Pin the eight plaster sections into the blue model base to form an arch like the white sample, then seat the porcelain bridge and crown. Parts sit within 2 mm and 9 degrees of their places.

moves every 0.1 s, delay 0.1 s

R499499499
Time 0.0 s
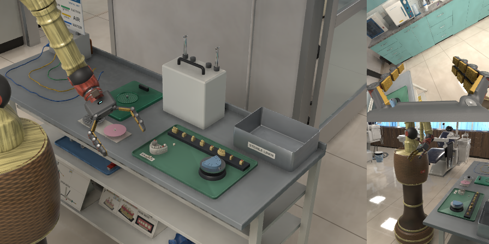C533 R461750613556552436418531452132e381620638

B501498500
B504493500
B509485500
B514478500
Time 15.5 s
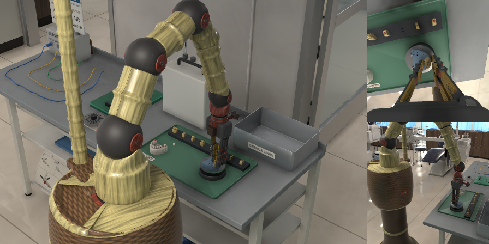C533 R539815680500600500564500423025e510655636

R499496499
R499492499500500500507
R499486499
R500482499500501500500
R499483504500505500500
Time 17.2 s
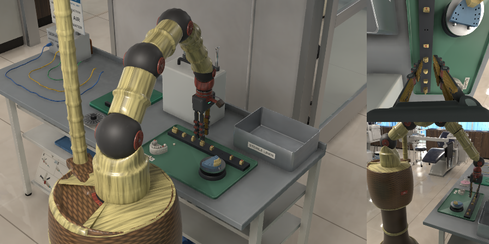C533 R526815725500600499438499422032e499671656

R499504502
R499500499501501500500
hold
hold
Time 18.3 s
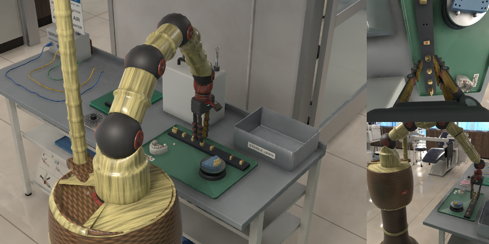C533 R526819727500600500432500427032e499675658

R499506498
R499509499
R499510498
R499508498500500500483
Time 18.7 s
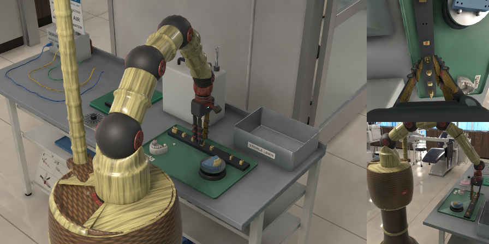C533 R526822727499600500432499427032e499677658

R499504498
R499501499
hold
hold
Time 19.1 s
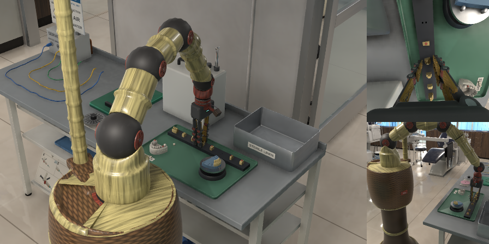C533 R525825727499600500432499427032e499679659

R500498498501500500483
R500498498
hold
hold
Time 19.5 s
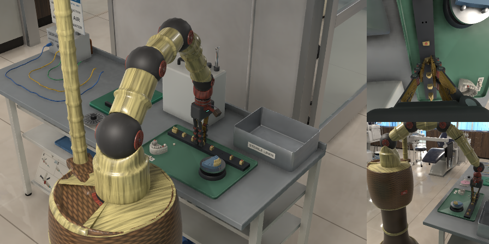C533 R525825727499600500432500427018e499679659

R499498499500500500492
hold
hold
R500498498
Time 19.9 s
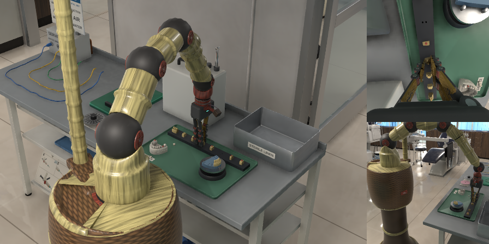C533 R525825727499600500432500427017e499679659

hold
hold
R500495499
R500491499
R500481497
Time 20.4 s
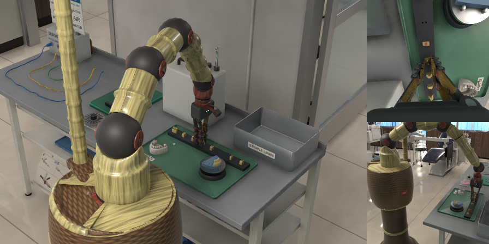C533 R525825727499600500432500427017e499679659

R500472494500499500500
R501463485500496499500
R502461472499493500500
R505467457499490500500
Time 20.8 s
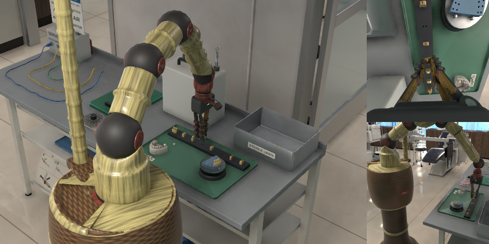C533 R526815725500600501434501425017e498670655

R507476446499487501500
R508487439499485501500
R507494439499485500500
R506498444499486500500
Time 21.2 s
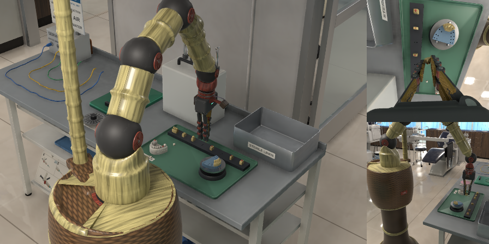C533 R529804704500600501448500414017e500654643

R505499452499488500500
R504502464499491500500
R503505474500493500500
R501508484500496500500
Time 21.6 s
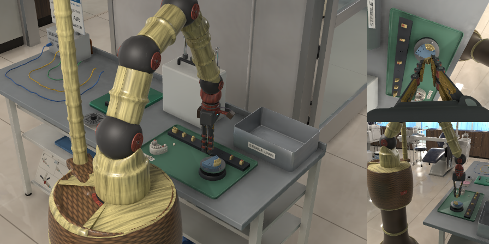C533 R531805684500600500464500407017e503647634

R500509491499498500500
R500507496
R500503498
hold
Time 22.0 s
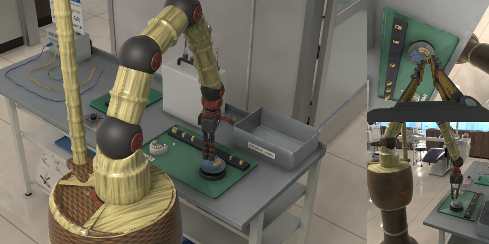C533 R532809679499600499468499405017e505649635

hold
hold
hold
hold
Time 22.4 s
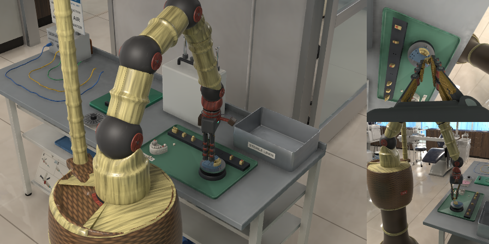C533 R532809679500600499468499405017e505649634

hold
hold
R499499499
R499499499501500500500
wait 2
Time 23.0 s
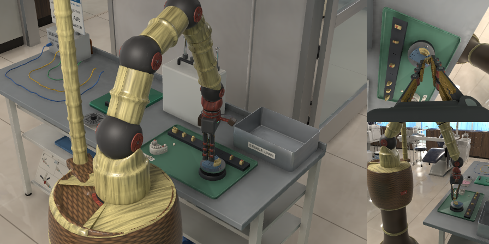C533 R532810680500600500468500405017e505650635

hold
R500499498
R500501499
R500503499
R500504499
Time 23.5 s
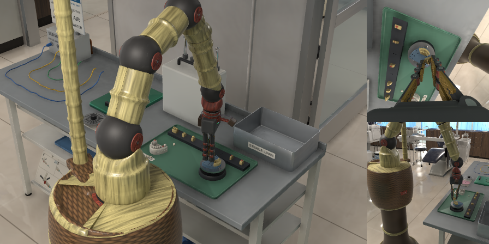C533 R532810680499600500468500405017e505650635

R501504498
hold
R500501498
R500500498
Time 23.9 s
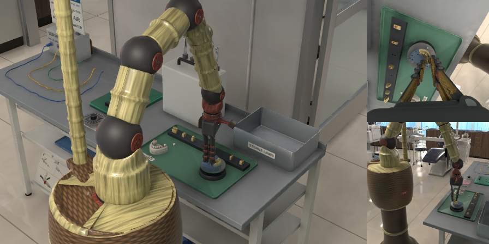C533 R532812680499600500468500405017e506651635

R500501498
R500501499
R499502499
R499503499
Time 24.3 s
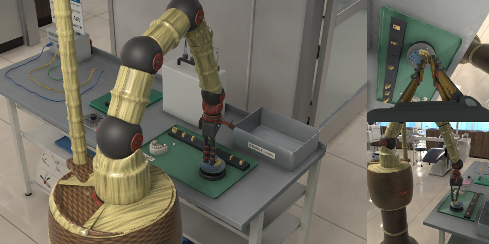C533 R532813679499600500468500405017e506652636

R499503499
R500503499
R500502499
R499501499
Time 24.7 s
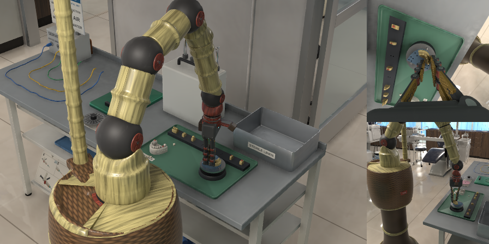C533 R532815679500600500468500405017e506654637

R500498499
hold
hold
hold
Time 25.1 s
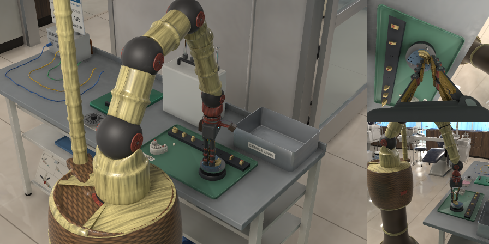C533 R532815679499600500468500405017e507654637

hold
hold
R499498499500500500510
R499498499500500500507
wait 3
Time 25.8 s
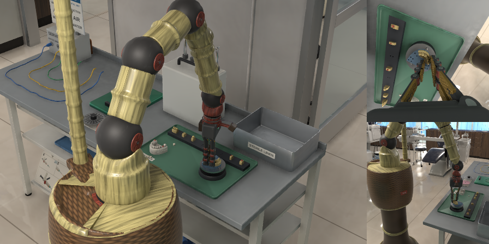C533 R532815679499600499468499405017e507654637

hold
hold
hold
hold
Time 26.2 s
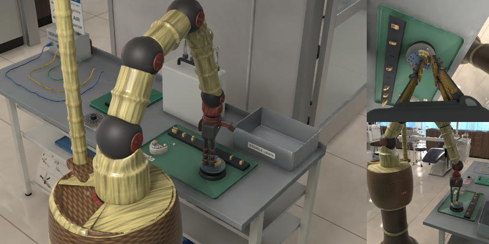C533 R532815680499600500468499405024e506654637

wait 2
R500496498
R500493499
R500487499
R500482499500500499507
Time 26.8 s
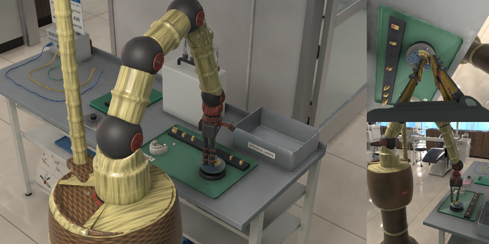C533 R532814680499600500468500405024e506653636

R502482501500501499500
R505487505500503500500
R513493514500506500500
R521497522500510500500
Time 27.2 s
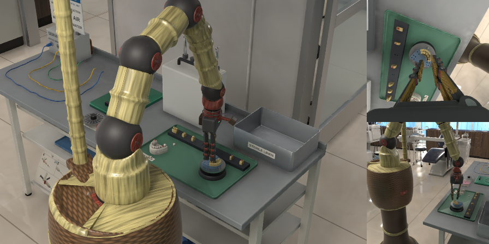C533 R533808681500600500466500406024e505649634

R526499527500514500500
R528500530500515500500
R527500529501514500500
R524503525501513499500
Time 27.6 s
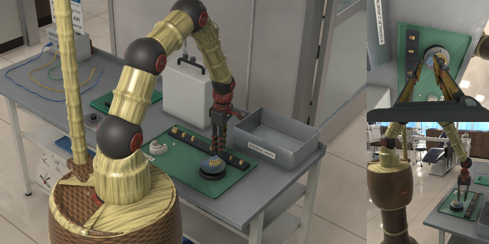C533 R544808692500600499450499414031e510655639

R519510519501510499500
R514517514501507499500
R508520508501505499500
R504516504
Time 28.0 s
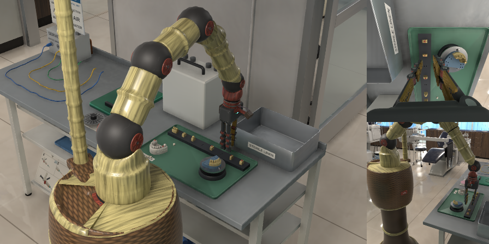C533 R553813702500600500437500422031e514665643

R501509500
R500503499
hold
R500499498500501500500
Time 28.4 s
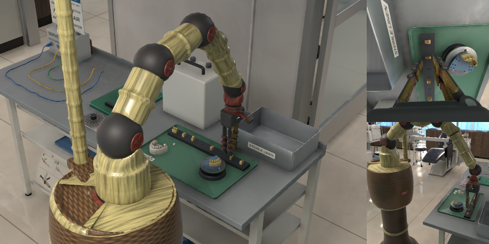C533 R554818703500600500435500424031e515669645

hold
R500499499500500500500
hold
hold
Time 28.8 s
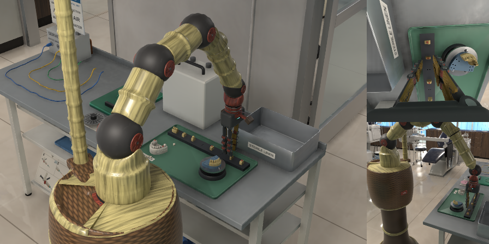C533 R554819703500600500435500424031e516670645

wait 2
R499500498
R499502498
R499506498
R500509498
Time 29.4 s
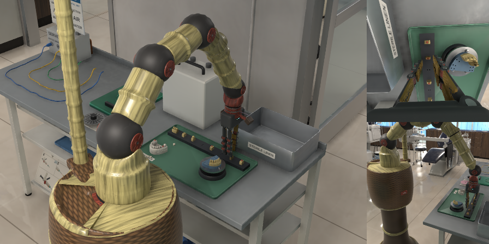C533 R554820703500600500435500424031e516670645

R500510498
R500508498500500500483
R499505498
hold
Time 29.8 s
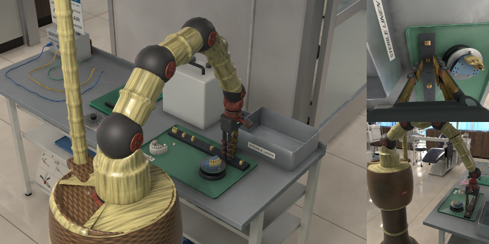C533 R554824703500600500435500424031e516674646

hold
hold
R500498499501500500482
hold
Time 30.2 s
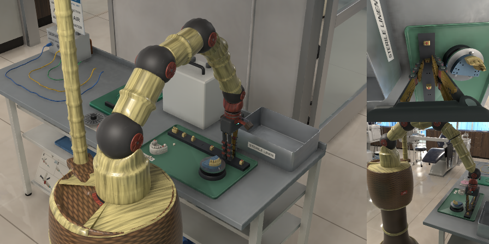C533 R554825703500600500435500424021e516674647

hold
hold
R499499498500500500493
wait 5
R500496499
R500493499
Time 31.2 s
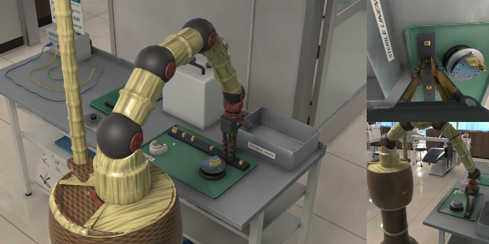C533 R554825703500600500435500424017e517674646

R500483499
R498473498
R495465495500499500500
R490462491499498500500
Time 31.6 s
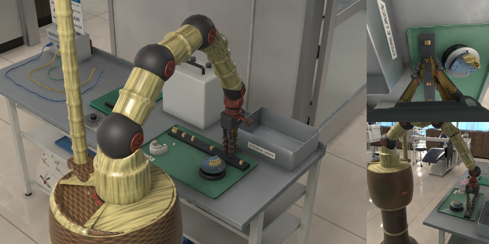C533 R554819703500600501435501424017e515669645

R482467484499496500500
R475475477499494500500
R469485471500493501500
R467492471500492501500
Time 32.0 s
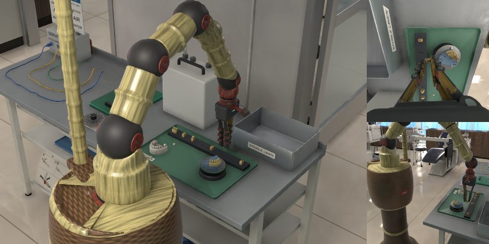C533 R547806696501600500439501421017e510656639

R469497472499492501500
R473499475499493500500
R479502481500495500500
R484506485500496501500
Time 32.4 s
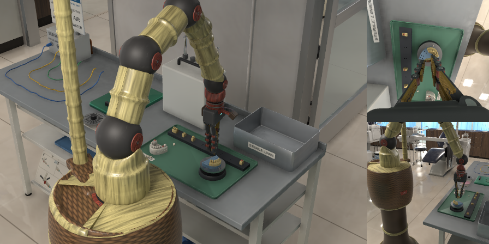C533 R534805685501600500448501414017e504648635

R490508490
R495508494
R498506497500500500500
hold
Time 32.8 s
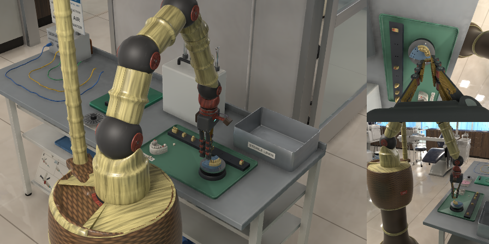C533 R529808681500600500451500413017e503649635

hold
R499498499
hold
hold
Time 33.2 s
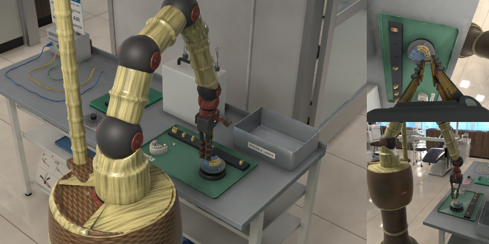C533 R529809681500600500452500413017e503649635

hold
hold
R500498498
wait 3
R500499499
R500501498
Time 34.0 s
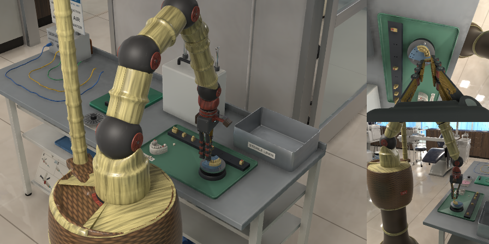C533 R529809681500600500452500413017e503649635

R500503498
R500504498
R500503498
R501501498
